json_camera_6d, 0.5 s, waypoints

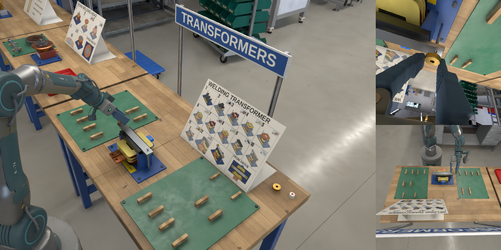R -283 -37 1263, 43 41 81, -63 -51 59, 30. Base. Camera 929, 4 -77 -63
{"arm": {"position": [-0.283, -0.037, 1.263], "rotation": [-0.649, 0.759, -0.041, -0.630, -0.507, 0.588], "gripper": 0.030}, "base": [0.000, 0.000, 0.000]}

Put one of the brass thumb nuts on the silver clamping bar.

{"arm": {"position": [-0.284, -0.032, 1.266], "rotation": [-0.650, 0.759, -0.044, -0.630, -0.506, 0.589], "gripper": 0.021}, "base": [0.000, 0.000, 0.000]}
